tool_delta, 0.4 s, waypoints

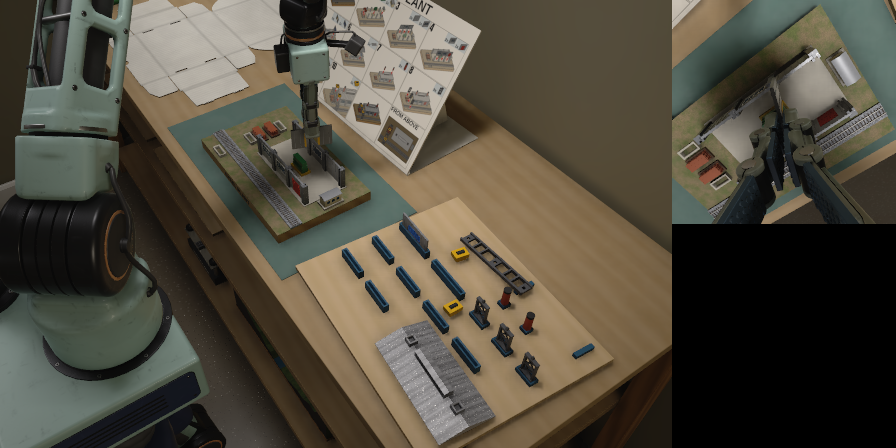R -61 731 926, 0 100 -1, 20 -1 -98, 2. Base. Camera 871, -2 73 68, 100 2 0

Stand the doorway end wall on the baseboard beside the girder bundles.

R447406506501500458498
